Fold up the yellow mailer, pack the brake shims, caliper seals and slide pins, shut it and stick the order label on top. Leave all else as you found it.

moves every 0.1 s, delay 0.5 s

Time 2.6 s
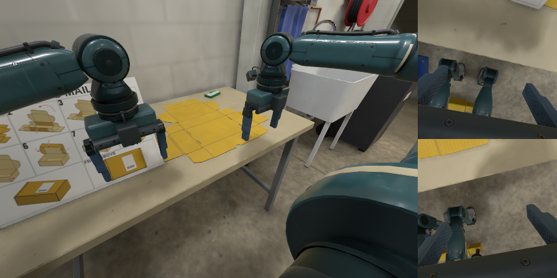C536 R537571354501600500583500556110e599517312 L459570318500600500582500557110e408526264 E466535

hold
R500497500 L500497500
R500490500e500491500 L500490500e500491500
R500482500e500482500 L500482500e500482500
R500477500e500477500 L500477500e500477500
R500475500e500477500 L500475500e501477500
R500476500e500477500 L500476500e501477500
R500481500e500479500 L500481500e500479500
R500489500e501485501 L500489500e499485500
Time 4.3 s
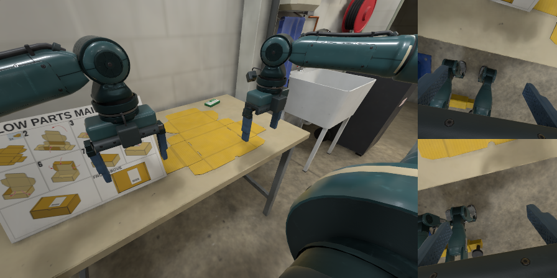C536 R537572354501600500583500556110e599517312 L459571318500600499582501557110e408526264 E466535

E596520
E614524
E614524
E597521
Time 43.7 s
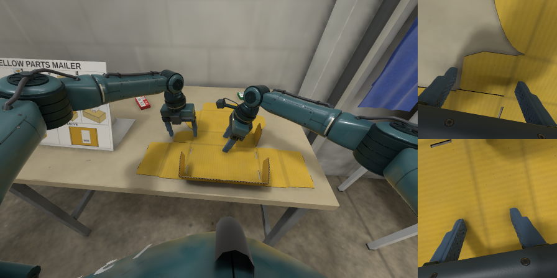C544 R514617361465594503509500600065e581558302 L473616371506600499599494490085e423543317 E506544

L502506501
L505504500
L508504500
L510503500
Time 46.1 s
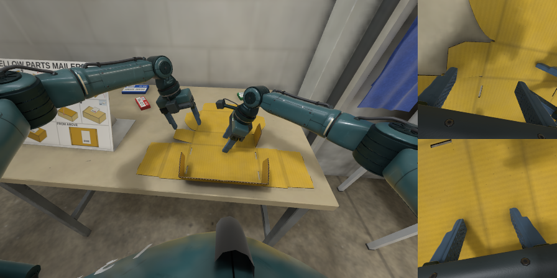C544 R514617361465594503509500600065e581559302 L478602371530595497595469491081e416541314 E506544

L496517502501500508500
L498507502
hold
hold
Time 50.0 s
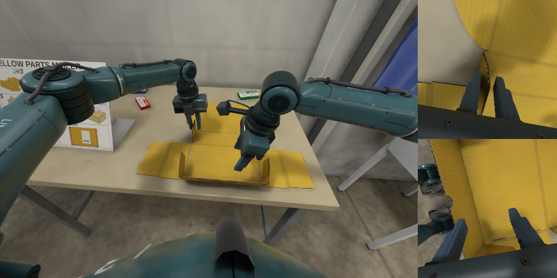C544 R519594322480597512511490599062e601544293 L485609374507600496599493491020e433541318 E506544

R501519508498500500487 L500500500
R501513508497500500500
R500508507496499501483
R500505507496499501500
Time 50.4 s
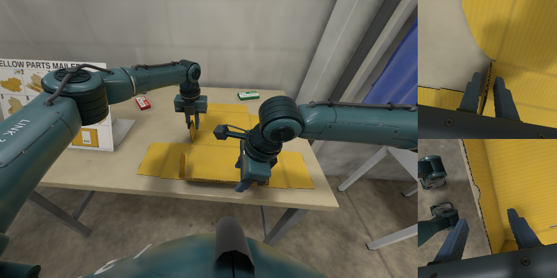C544 R519601312484598512510489599053e602545292 L483611377500600496600500491020e440542319 E506544

R501504508496500500483
R501505508496500500500
R501504508497499501500
R500505504498499500494
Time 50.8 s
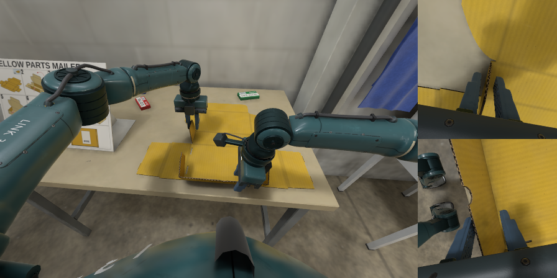C544 R519609315484598509510493599033e601549292 L483611377500600496600500491020e440542319 E506544

R500503502499500500494
hold
hold
hold
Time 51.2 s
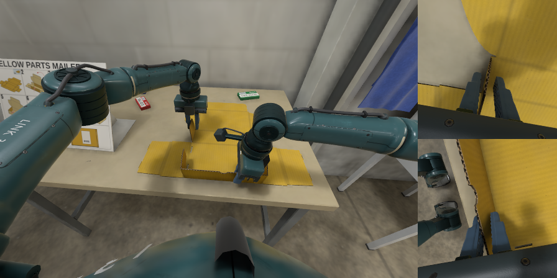C544 R519610318483598503509498600012e600550293 L483611377500600496600500491020e440542319 E506544

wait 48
L500500500
L500499499
hold
hold
hold
L500500501500500500496
L500500503
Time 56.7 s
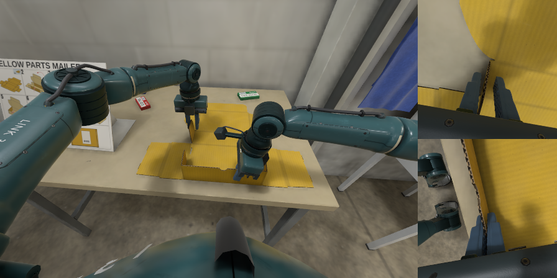C544 R519610319482598502509499600003e600551293 L483611377500600496600500491020e440542319 E506544

L500500502500500500496
hold
L500500500500500500497
hold
L500500500500500500497
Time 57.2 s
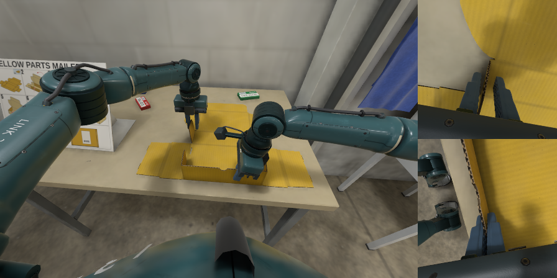C544 R519610319482598502509499600003e600551293 L483610376500600496600500491017e440542319 E506544

hold
L500501500500500500497
hold
L500501501
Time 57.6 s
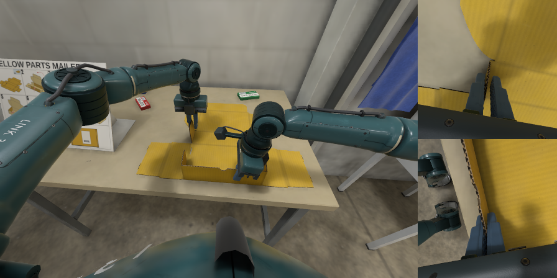C544 R519610319482598502509499600003e600551293 L483610377500600496600500491010e440542319 E506544

hold
hold
L500500500500500500506
L499495493
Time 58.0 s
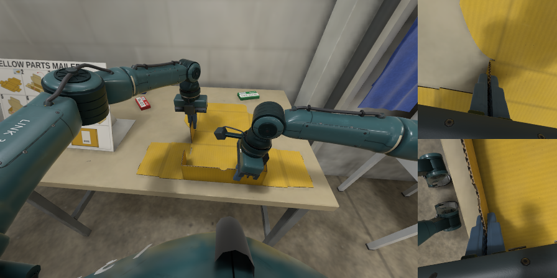C544 R519610319482598502509499600003e600551293 L483610377500600496600500491002e440542319 E506544

L499490485
L499488479
L501491476
L502493475
L502496474498502499506e483491496
L503499475502502499500e481491495
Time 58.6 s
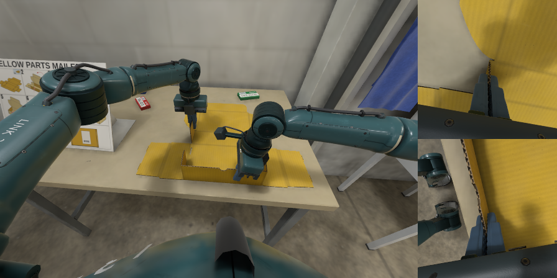C544 R519610319482598502509499600003e600551293 L482610376500600497600500492002e438541318 E506544

L503502477506502498500e479491494
L503504481510502498500e478493493
L502506483513502498500e480494493
L502508484515502498500
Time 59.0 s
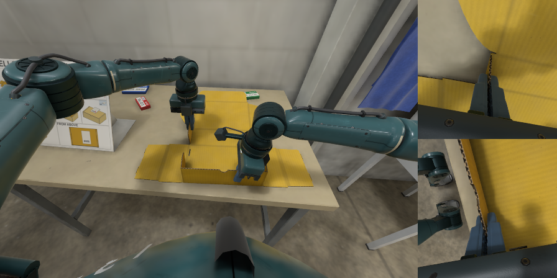C544 R519610318482598501508500600004e600551293 L481606369499600499600501493003e429537317 E506544

L502510485515502498500
L502513486515502498500
L502514488514502498500
L502514491507502498500
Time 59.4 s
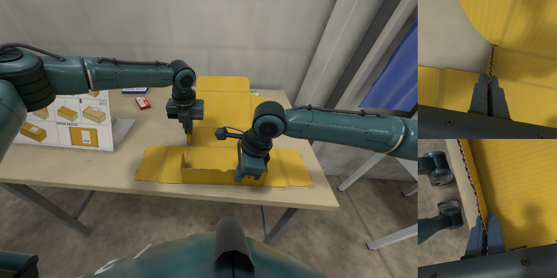C544 R520610318482598500508501600004e600551293 L481604362500599512600501493003e420532315 E506544

hold
L502512497498502499500
hold
hold
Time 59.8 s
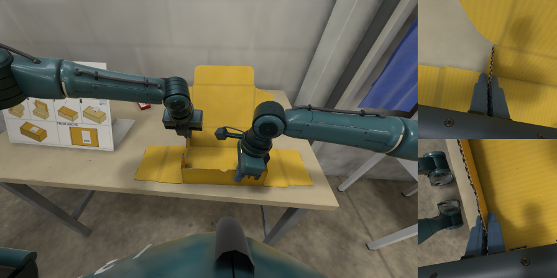C544 R520610319482598500508501600004e600551294 L481604358501592539600501493003e413529312 E506544

L501514494504501500500
L500515490512501499500
L499516488515500499500e498511501
L498515489514500499500e501513502
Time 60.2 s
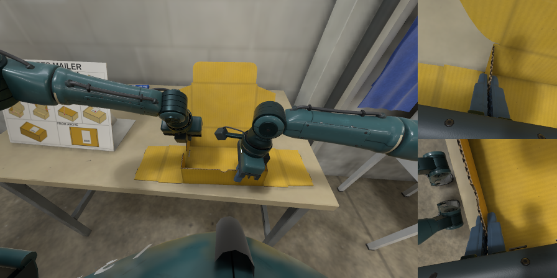C544 R520610319482598500508501600004e600551294 L480604356503588547600501493003e411529311 E506544

L498514489514499499500e502517503
L498513489513499499500e505516504
L498514492508499499500
L499515495
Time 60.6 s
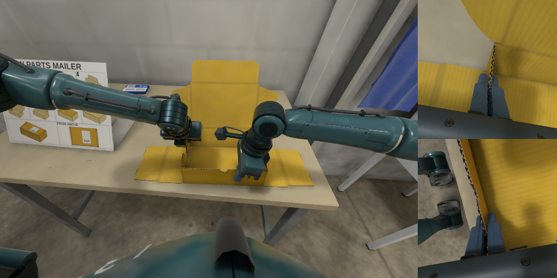C544 R519610319482598501508501600004e600551294 L480605354503583556600501494003e410531311 E506544

L499517498
L499518500
L499519500
L499518499497500500500
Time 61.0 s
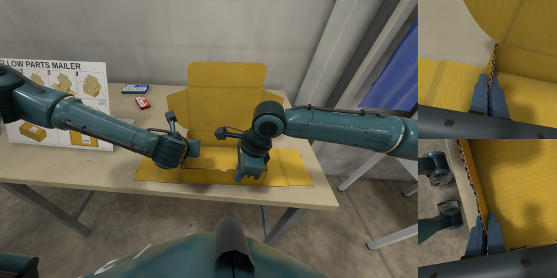C544 R519610319482598500508501600004e600551293 L480608350504566575600500495003e411536312 E506544

hold
hold
R499501502501501500506 L499514499497500500490
R499500502501501500516 L499511499
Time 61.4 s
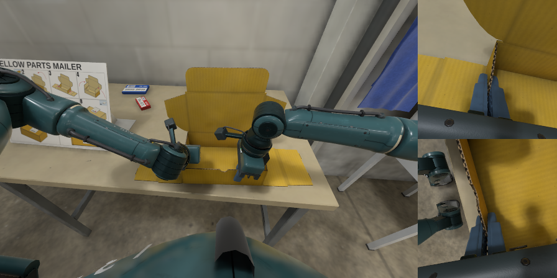C544 R519610319482598501508501600004e600551294 L480610349504563578600500495003e412539313 E506544

R500498502 L499510499
R501493501
R503476501
R506460501
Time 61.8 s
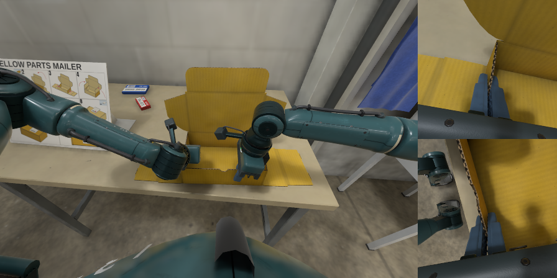C544 R519610319482598501508501600005e600551294 L480610349504563577600500495003e412539313 E506544

R512461501499502501500e510479494
R518471503498505503500e517484488 L499510499
R527482507495510508500
R535490510493516512497
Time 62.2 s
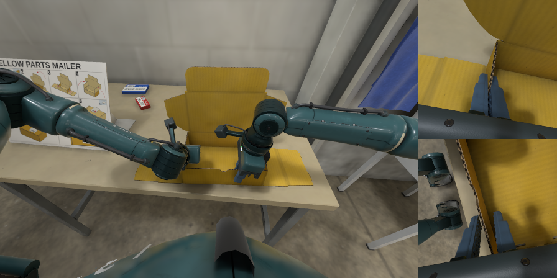C544 R520607319482598501509500600020e600550293 L480609349504563577600500495002e411539312 E506544

R544495512491520516500
R549496514491522517496
R551498515490523517500
R551499516490523517500
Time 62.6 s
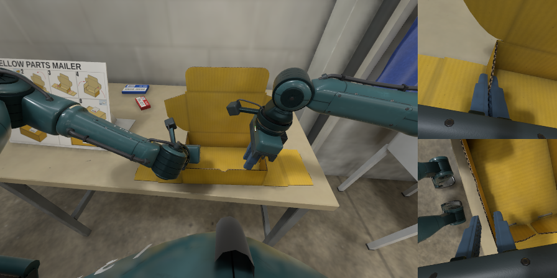C544 R526592320479598501514502599020e605543290 L480610349504563577600500495002e412539312 E506544

R548502515488522516500 L498510499498500497500
R545505514485522514494e509504481 L498510499497500494500
R541507514482522512500e505501489 L497510499497500492500
R539509513480521511500 L497510499497500492500
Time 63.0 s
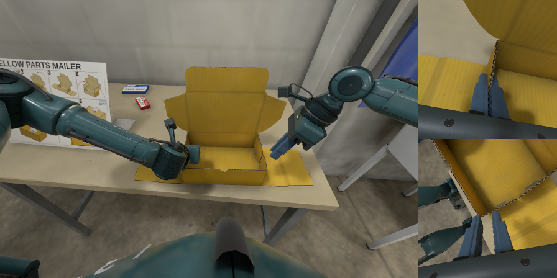C544 R545589325456590499541521589016e620546274 L480610349504563577600500495002e411539312 E506544

R538511512480520511500 L497510499498500493500
R537513513480520511491 L498510499498500493500
R536513513480520510500
R532515512481519510500 L499510499498500498500
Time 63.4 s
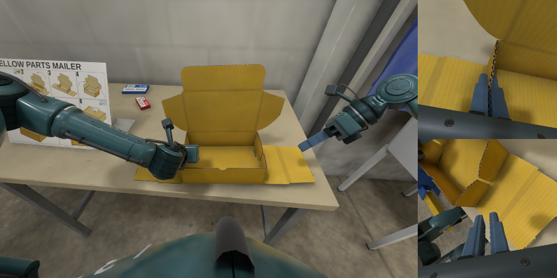C544 R566590331437578500560548564009e627549262 L479610349507563577600494495002e409539312 E506544

R523520510485515509500
R512524508490509507500
R499529505495504505500
R489531503499502505500
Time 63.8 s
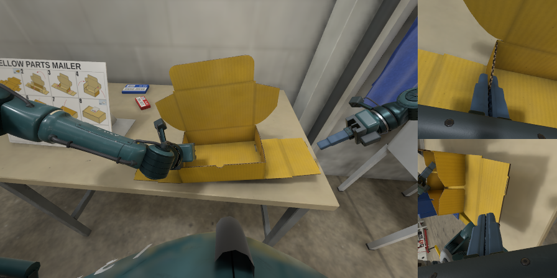C544 R582595336425566500564572526000e627551261 L478609349514563577599484495002e404541309 E506544

R480524502
R475515502500500501500e498504501
R471506502
R471501502
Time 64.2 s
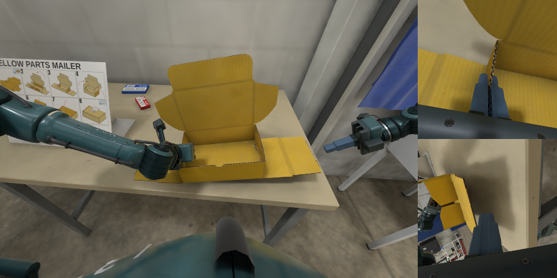C544 R591603340417556503556583499000e624556265 L478609349514563577599484495002e403541308 E506544

R482501501 L501510499498500503500e508499504
R494498501 L501510499498500506500
R496488501 L502510499498500507500
R491477501 L501510499498500507500
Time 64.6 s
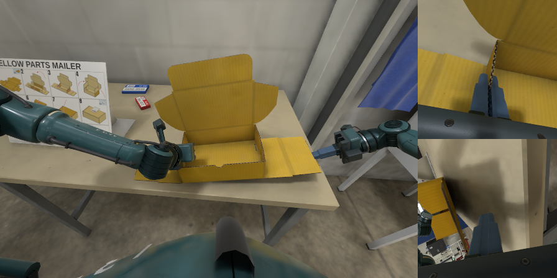C544 R581612340415553503553585498000e622561267 L478609349514563577599484495002e403541308 E506544

R487473501 L501510499498500507500
R484473501 L501510499498500508500
R481474501
R481477501
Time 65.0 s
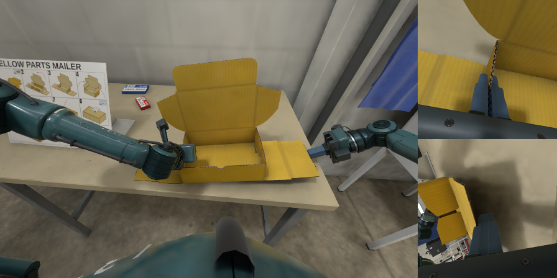C544 R575612340415553503553585498000e622562267 L479610349510563577599490495002e406540310 E506544

R488486501
L499511498500501502500
hold
hold
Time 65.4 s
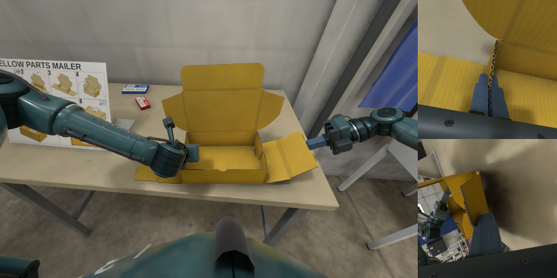C544 R569600340416553503553585498000e623558265 L480609349504565576600498496002e410539312 E506544

hold
R491496501500500500513e500496502
R481492502500500500527e499495504
R477492502e498497505
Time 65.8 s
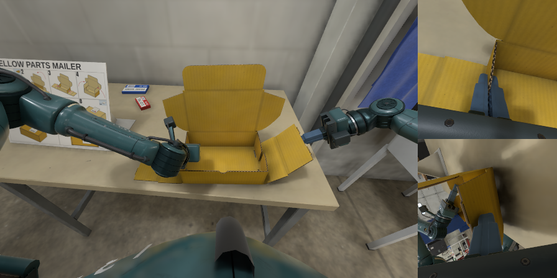C544 R565595341415553503553585498000e624556265 L480609349504565576600499496002e411538312 E506544

R477495501499500500529e497499506
R477498501e496500507
R476500502500500500523e496501506
R475502502500500499500e495501508
R475505502500500497514e494499510
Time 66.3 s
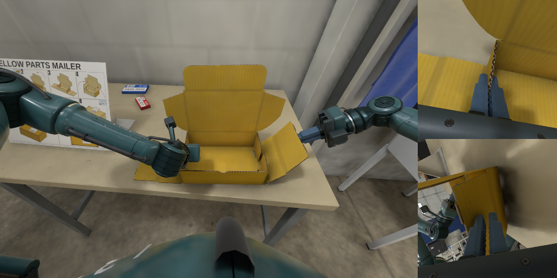C544 R561593341415553503553585499011e624555266 L480609349504565576600499496002e411538312 E506544

R476509502499500491500
R478511501499500486503
R483512501499500483500
R487512501499499482500
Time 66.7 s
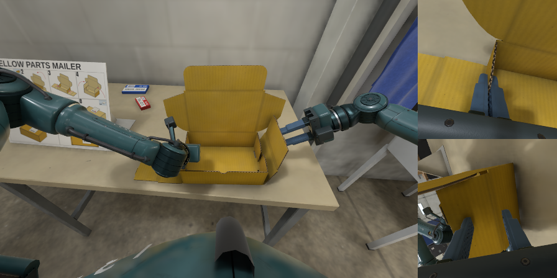C544 R551592341415553503553585498047e622555269 L480609349504565576600499496002e411538312 E506544

R490511500499499481500
R491510500499500481500
R491510500499500481500
R492509501499500481500
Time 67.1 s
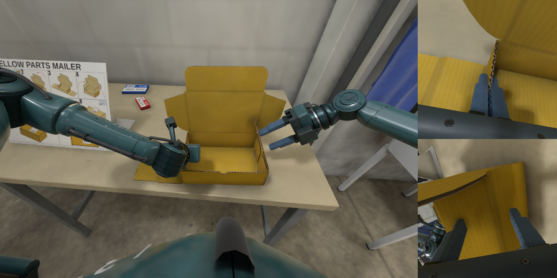C544 R541595342422563503563578498064e619553274 L480609349504565576600500496002e411538312 E506544

R495508501498500481500
R497508500499500481500e478482519
R498509500501501481500e481482515
R498510500503501482500e479486515
